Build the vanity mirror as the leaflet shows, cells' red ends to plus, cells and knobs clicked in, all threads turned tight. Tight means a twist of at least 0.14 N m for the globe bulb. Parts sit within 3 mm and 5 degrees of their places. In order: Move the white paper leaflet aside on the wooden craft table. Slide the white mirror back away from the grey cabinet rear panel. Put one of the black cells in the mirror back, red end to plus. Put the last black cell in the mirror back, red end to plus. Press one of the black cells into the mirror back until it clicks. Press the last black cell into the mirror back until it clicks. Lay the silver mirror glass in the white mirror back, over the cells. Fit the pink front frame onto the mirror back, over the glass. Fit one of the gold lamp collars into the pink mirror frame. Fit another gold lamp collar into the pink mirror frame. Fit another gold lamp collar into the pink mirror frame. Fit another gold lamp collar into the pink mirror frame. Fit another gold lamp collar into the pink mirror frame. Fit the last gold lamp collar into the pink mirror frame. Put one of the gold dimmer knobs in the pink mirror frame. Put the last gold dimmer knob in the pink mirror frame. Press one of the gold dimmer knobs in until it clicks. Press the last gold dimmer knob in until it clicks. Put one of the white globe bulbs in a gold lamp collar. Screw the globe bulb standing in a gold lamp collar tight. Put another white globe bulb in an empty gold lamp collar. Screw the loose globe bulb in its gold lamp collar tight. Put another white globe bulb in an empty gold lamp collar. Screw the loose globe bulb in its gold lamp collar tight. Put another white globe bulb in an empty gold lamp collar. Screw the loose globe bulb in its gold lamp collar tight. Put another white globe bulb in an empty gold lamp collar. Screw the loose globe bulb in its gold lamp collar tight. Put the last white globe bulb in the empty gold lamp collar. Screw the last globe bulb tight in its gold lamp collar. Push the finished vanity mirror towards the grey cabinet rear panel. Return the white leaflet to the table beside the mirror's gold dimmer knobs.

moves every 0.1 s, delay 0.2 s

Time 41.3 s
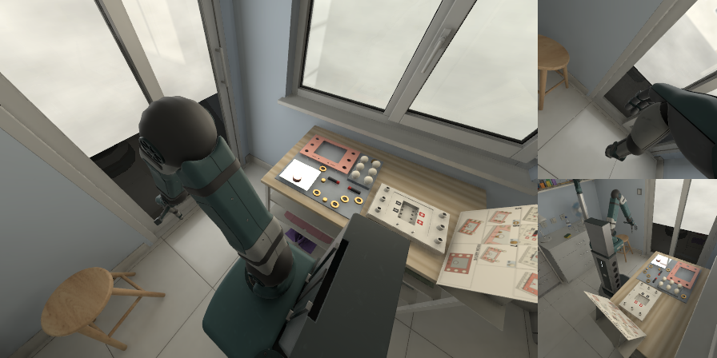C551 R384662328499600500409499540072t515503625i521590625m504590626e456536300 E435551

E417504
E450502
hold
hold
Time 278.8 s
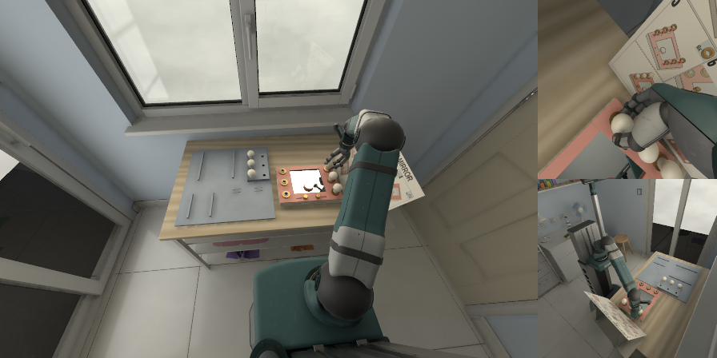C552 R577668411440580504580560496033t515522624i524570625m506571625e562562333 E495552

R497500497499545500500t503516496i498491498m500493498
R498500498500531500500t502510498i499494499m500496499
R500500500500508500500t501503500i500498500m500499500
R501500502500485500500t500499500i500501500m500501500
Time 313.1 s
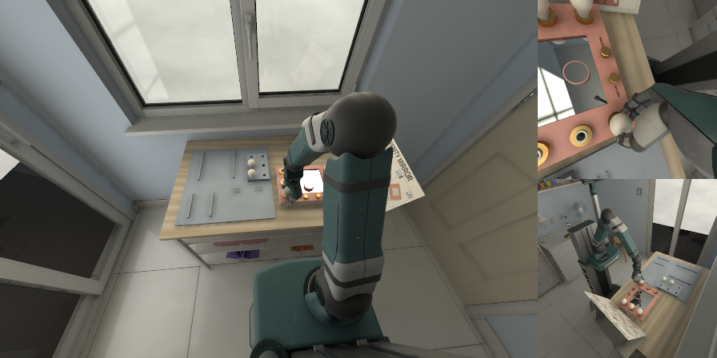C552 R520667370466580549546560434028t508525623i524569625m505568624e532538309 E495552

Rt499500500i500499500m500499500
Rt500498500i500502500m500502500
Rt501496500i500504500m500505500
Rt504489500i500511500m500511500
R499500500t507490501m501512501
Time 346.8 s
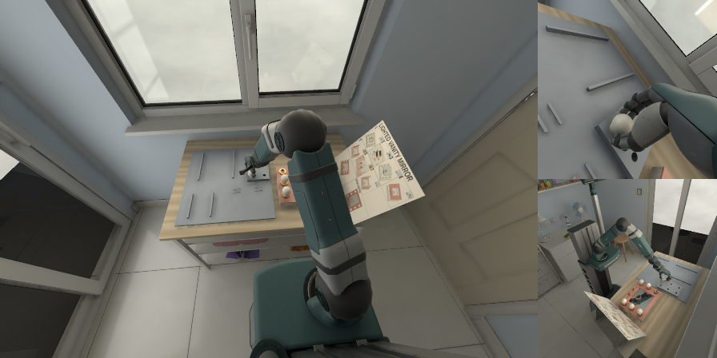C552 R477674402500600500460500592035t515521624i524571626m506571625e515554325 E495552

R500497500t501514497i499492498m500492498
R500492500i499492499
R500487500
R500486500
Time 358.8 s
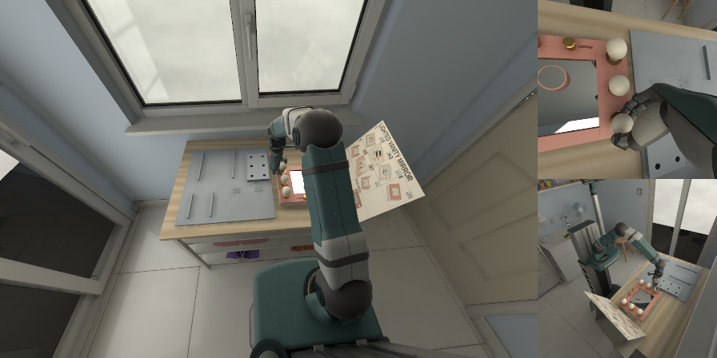C552 R516667406536580548452560436035t515521625i524572626m507572626e525557330 E495552

Rt501519495i499489497m499491497
R500500500500502500500
R499500501500511500500t501518495m500490497
R498500502500523500500i498490498
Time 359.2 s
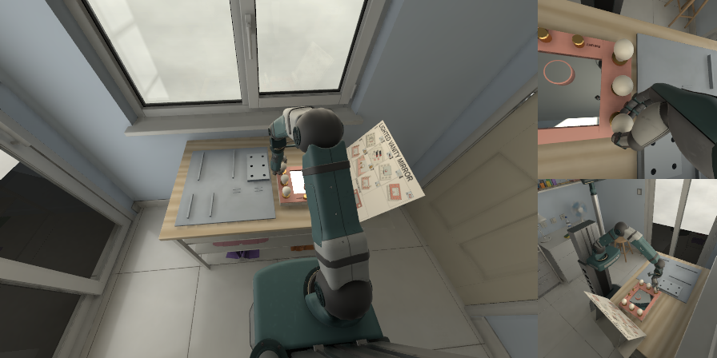C552 R517667406535580549453560435033t515523624i524570625m506571625e525557331 E495552

R497500504500539500500
R498500505500550500500
R498500506500555500500
R500500507501556500500
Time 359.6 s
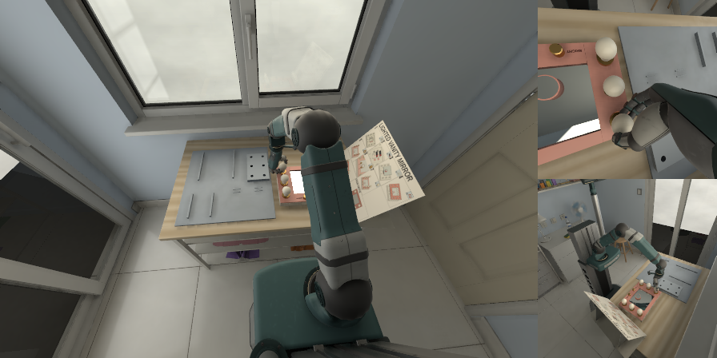C552 R516667406552580529431560460033t515523624i524570625m506571625e524561333 E495552

R501500507501557500500
R503500507500557500500
R504500506500557500500
R505500505500557500500
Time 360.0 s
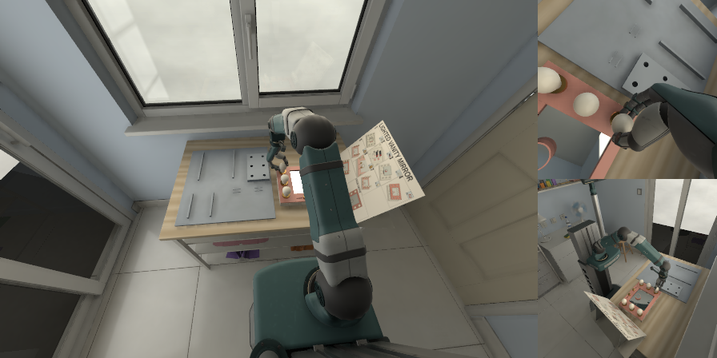C552 R516667407555580476427561531033t515523624i524570626m506571625e526566338 E495552

R506500504500556500500
R507500503500556500500
R508500502500556500500
R508500500500557500500
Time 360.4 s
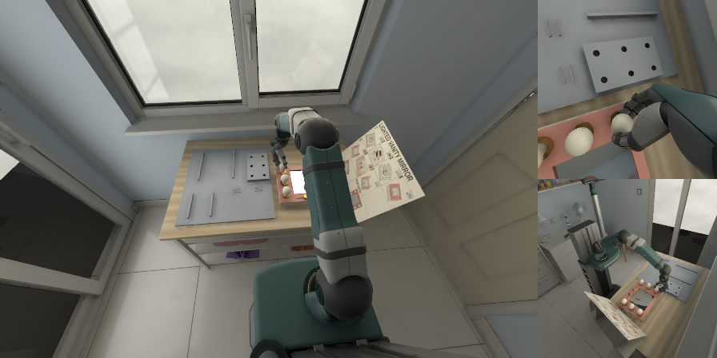C552 R517667407526580445466561572033t515523624i524570626m506571625e529567339 E495552

R508500499500557500500
R507500498500556500500
R506499496499556500500
R506499495499556500500
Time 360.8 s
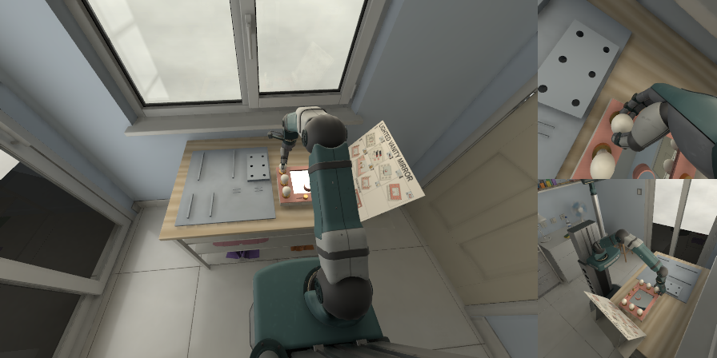C552 R518667407472580447538560571033t515522624i524569625m506570625e533563337 E495552

R504500494499556500500
R502499494500556500500
R501499493500556500500
R500500493499557500500
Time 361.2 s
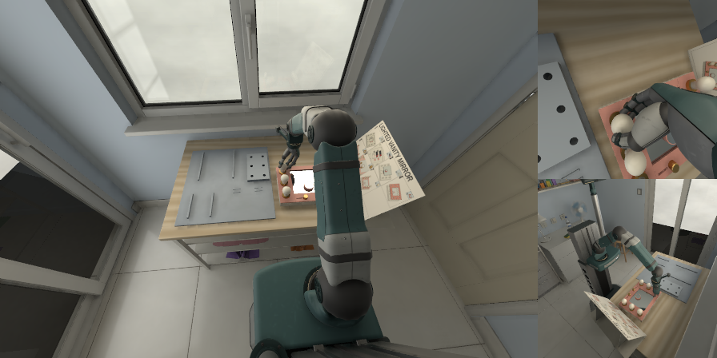C552 R518667407444580479575560528033t515522624i524569625m506571625e534558333 E495552

R499500494499557500500
R498500494499555500500
R497499496500545500500
R498499497500531500500t502515497i499493498m500493498
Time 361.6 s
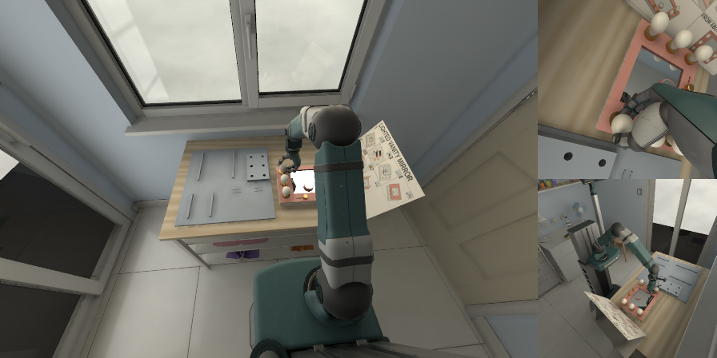C552 R518667406446580527571560464033t514522624i524569625m506571625e532554329 E495552

R500500499500506500500t501505499i500498499m500498499
R501500502500482500500t500499500i500501500m500501500
R503499504500462500500t499497500i500503500m500503500
R503500505500450500500t499495500i500504500m500505500
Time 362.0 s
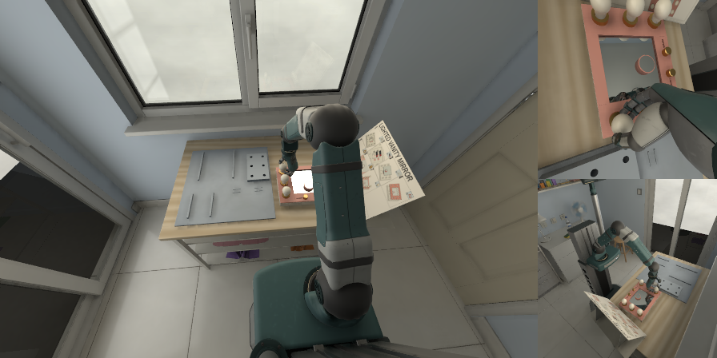C552 R518667406456580541558560445034t515522624i525570625m506571625e532554329 E495552

R502500506500445500500
R501500506500443500500t500498500i500503500m500502500
R500500506500443500500i499502500
R498500506500444500500
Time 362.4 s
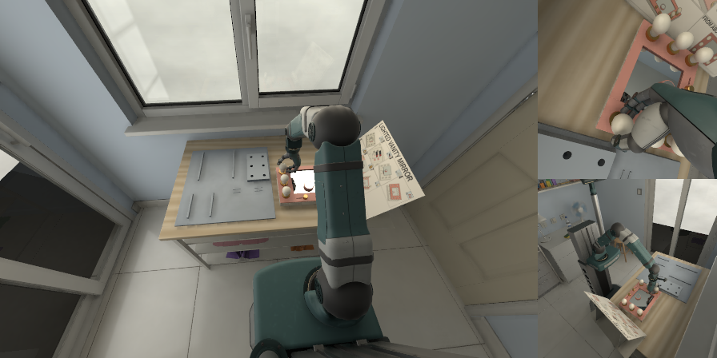C552 R518667407440580501580560497043t514517624i525574625m506576625e534557332 E495552

R497500505501444500500
R496500504501443500500
R495500503500444500500
R495500503500444500500
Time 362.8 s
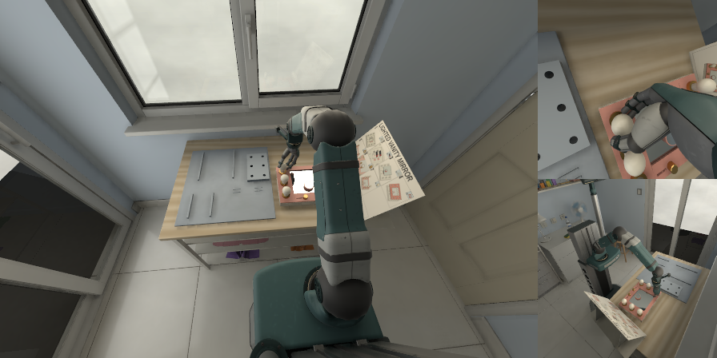C552 R518667407462580453550560562044t515517624i524576625m506576625e533562336 E495552

R495500502500444500500
R494500500500443500500
R493500498500443500500
R494500497500444500500
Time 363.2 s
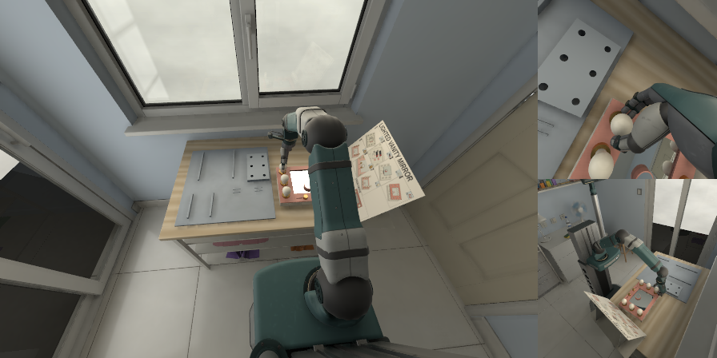C552 R517667408503580440496560580044t515517624i524576625m506576625e530567339 E495552

R495500496500444500500
R496500496500444500500
R497499495500444500500
R498499494500444500500
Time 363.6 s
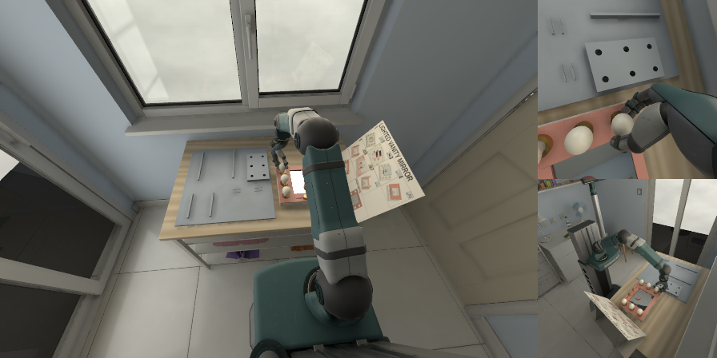C552 R516667407546580462438560551044t515517624i524576625m506576625e526567338 E495552

R499500493500444500500
R500500494499443500500
R502500494499443500500
R503500495500446500500t501505500i500495500m500495500
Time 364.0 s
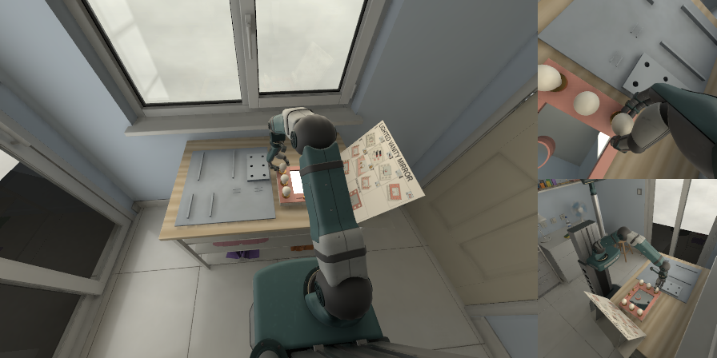C552 R516667406560580508421560489044t515517624i524576625m506576625e524562334 E495552

R503500496500456500500
R503500497500468500500t500505500i500495500m500495500
R502499499500482500500t500504500i500495500m500495500
Ri500498500m500499500
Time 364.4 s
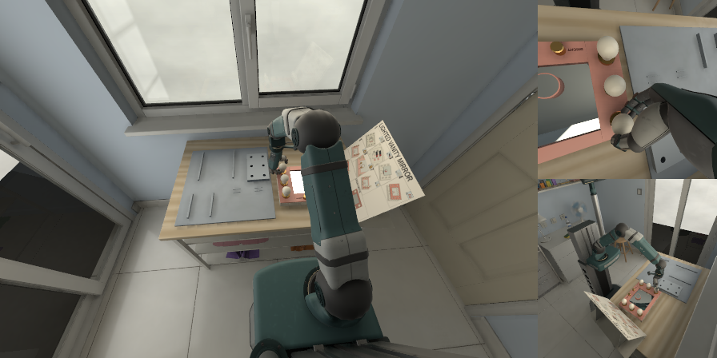C552 R516667406540580545447560440036t515521624i524572625m506572625e525557331 E495552

Rt500510498i499495499m500495498
R501500501t501517496i499492498m500492497
R501500501500502500500t501517496i499491498
R500500501500512500500t501518496i499489498m500489497
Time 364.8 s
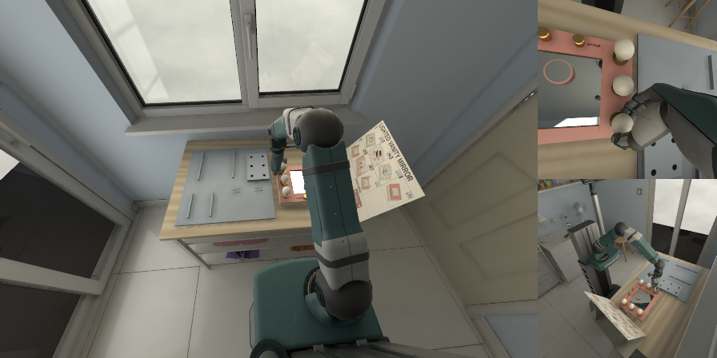C552 R517667406535580549454560435034t516523624i524571626m506572625e525557331 E495552

R499500502500524500500
R498500504500539500500i499490498
R498500506500550500500
R498501507500556500500
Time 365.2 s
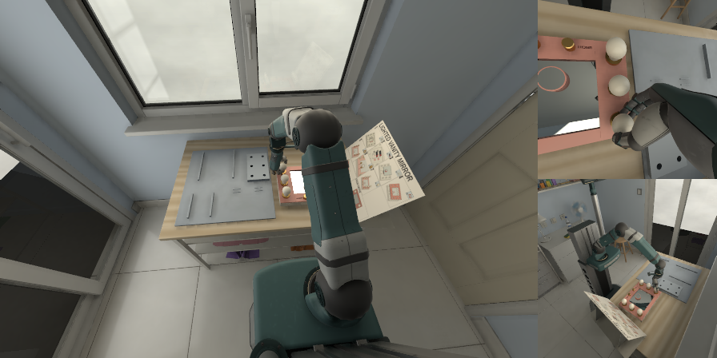C552 R517667406546580539440560447033t514523624i524570626m506572625e525559332 E495552

R500500507501557500500
R501500507501558500500
R503500507501558500500
R504500506500557500500
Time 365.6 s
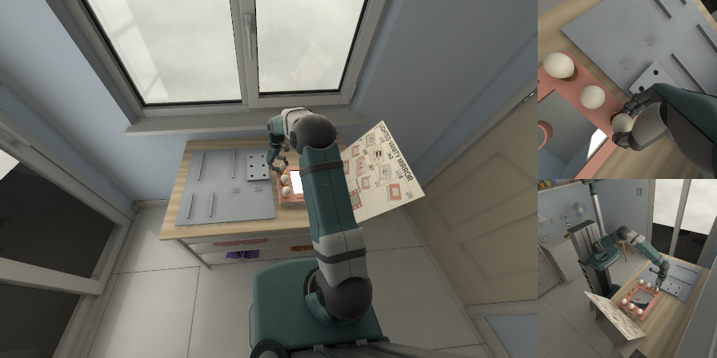C552 R516667407560580495421560506033t515524624i525570626m507572626e525565337 E495552

R505501505500557500500
R506501504500557500500
R507500503500557500500
R508500502500558500500
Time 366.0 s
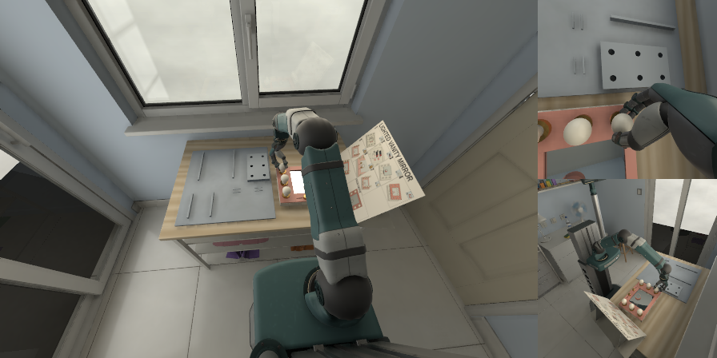C552 R517667407537580452451561563033t515523624i525570626m507572625e528567339 E495552

R508500501500558500500
R507500499500557500500
R506500498500557500500
R506500496500557500500
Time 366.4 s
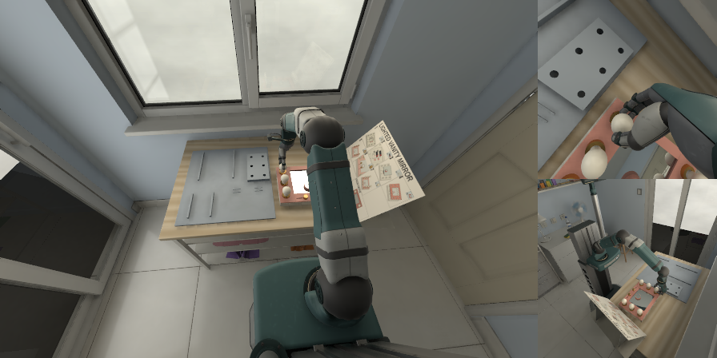C552 R517667407489580441514560579032t516523625i525570626m507571625e532565338 E495552

R505500495499556500500
R504500495499556500500t502518495
R503500494499556500500
R501500494500556500500
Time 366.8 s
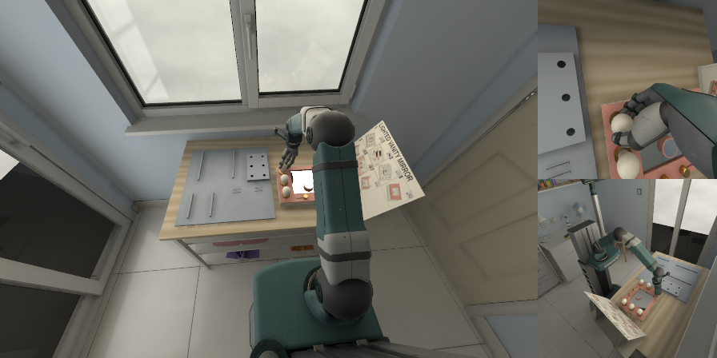C552 R518667407449580468567560543032t515523625i525570626m506571625e534559334 E495552

R500500494500556500500
R499500494499557500500
R497500495499555500500
R497500496500545500500
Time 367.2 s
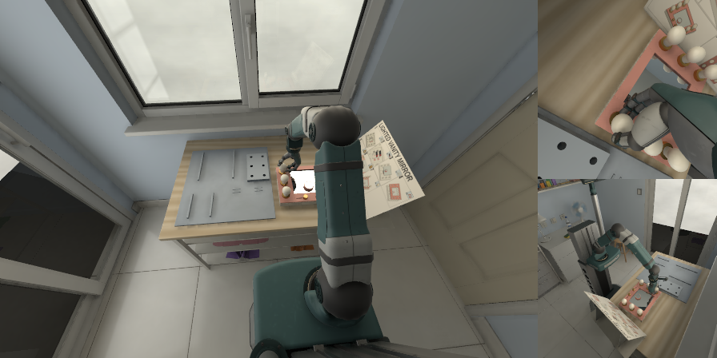C552 R518668406442580516577560480032t515523624i525570626m506571625e533555330 E495552

R498500497500531500500t502514497i498493498m500493498
R500500500500507500500t501505499i499498499m500497499
R502500502500483500500t500499500i500501500m500501500
R503500504500462500500t499497500i500503500m500503500
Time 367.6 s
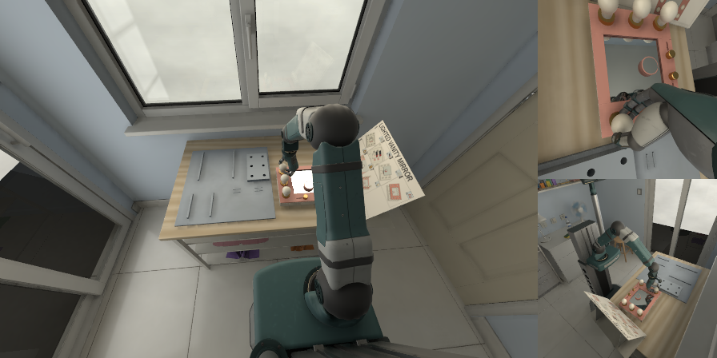C552 R518668406459580544554560441033t516523624i525570626m506571625e531553329 E495552

R503500505500450500500t499495500i500505500m500505500
R502500506500445500500i500506500m500505500
R501500506500444500500t500498500i500503500m500502500
R500500506500444500500
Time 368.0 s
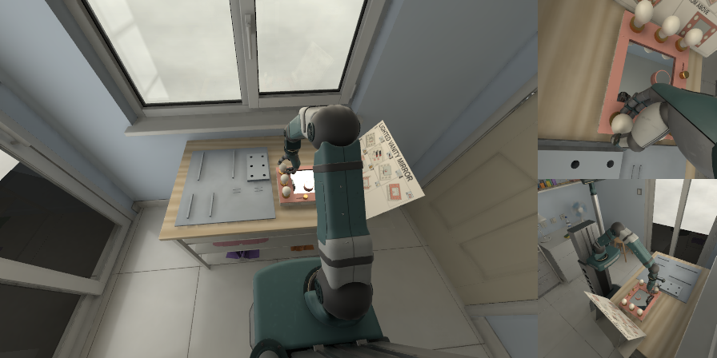C552 R518668406442580514577560480041t515519624i524574625m506575625e533556331 E495552

R498500506500444500500i499499500
R497500505501444500500
R496500504500444500500
R495499504500444500500
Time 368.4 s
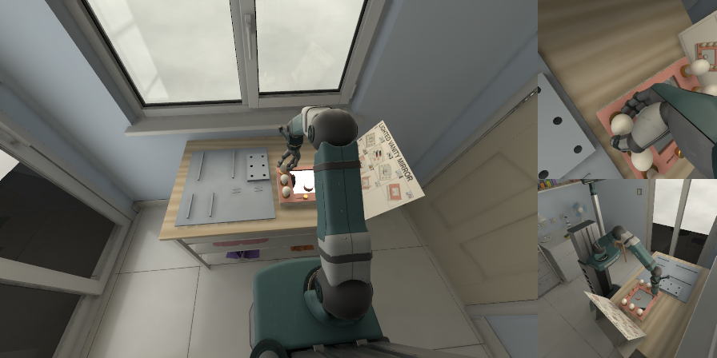C552 R518668407450580467567560543044t515517624i524576626m506576625e534561335 E495552

R494500503500446500500t500505500i500495500m500495500
R495500501500456500500
R497500500500468500500t500505500i500495500m500495500
R499500499500482500500t499500500i500494500m500495500
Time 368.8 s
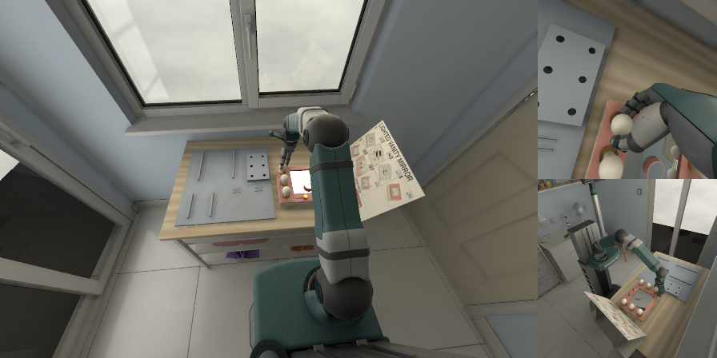C552 R517668407488579441516561578039t515520624i524573626m506573626e532566338 E495552

Rt500503499i500498499m500498499
Rt500511498i499495499m500496498
R500500499t501518496i499492498m500493497
R500500500500503500500t501520495i499490498m500491497
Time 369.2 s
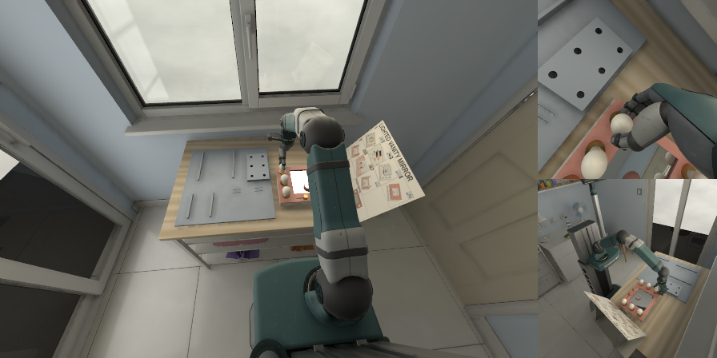C552 R517668407501580439498561580035t515521624i524571626m506571625e531567339 E495552

R502500500500516500500t502524493i498487497m500488496
R503500499500530500500t503525492i498487496
R504500499500537500500t504529491i498485496m500485495
R504500498500538500500t505533488i498483495m499483493
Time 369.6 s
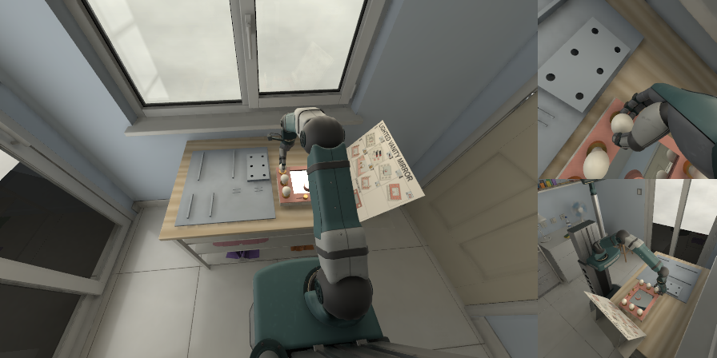C552 R517668407492580440511560579032t514523624i524570625m506571625e532565338 E495552

R504500498499538500500t505536486i498482495m499482493
R503500498499538500500
R503500497499538500500
R503500497500537500500i497482494
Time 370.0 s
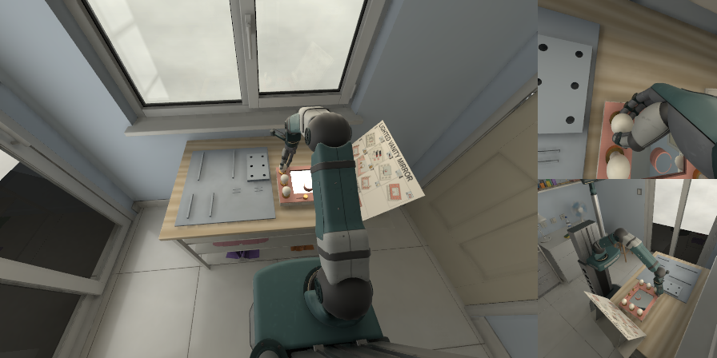C552 R518668407462580454551560561031t514524624i524570625m505570625e534562336 E495552

R502500497500533500500
R502500498499528500500
R502500498499526500500
R501500497499526500500
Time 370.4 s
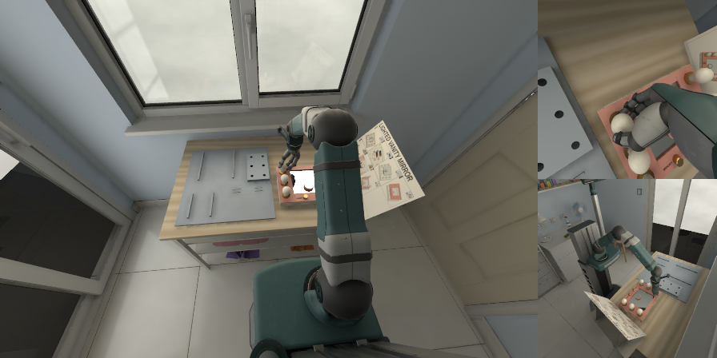C552 R518668407444580479575560529031t513524624i524570625m505570625e534558333 E495552

R501500497499526500500t509536486
R501500497499525500500
R500500496499525500500
R500500497500526500500t512536486i497483495
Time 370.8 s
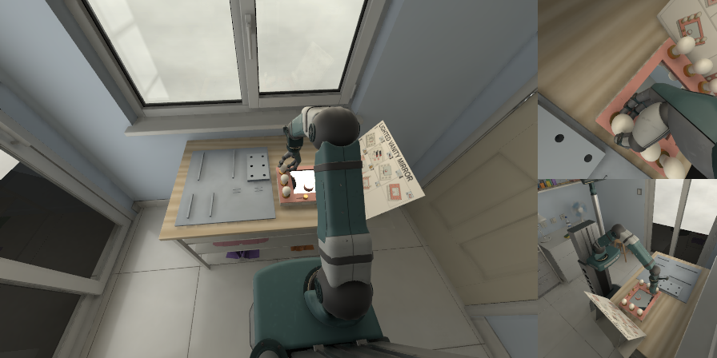C552 R518668407440580500580560499031t511524624i524569625m505571625e534556331 E495552

R500500497500526500500
R500500497499524500500
R499500498499515500500t516536486m500482493
hold
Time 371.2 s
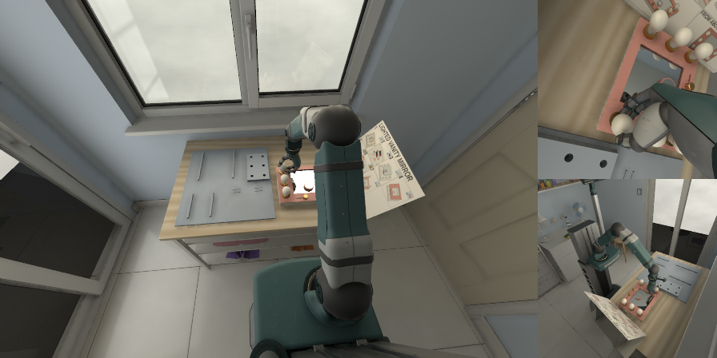C552 R518668406445580524573560468030t507525623i525568625m505570625e533554330 E495552

Rt518536485i496483494
R500500501500501500500
hold
Rt515528491i497486496m500487495
Rt505510498i499495499m500496499
R501499501t500499500i500501500m500501500
R504493500500501500500t500497500i500503500m500503500
R507486498t501499500i499501500m500502500
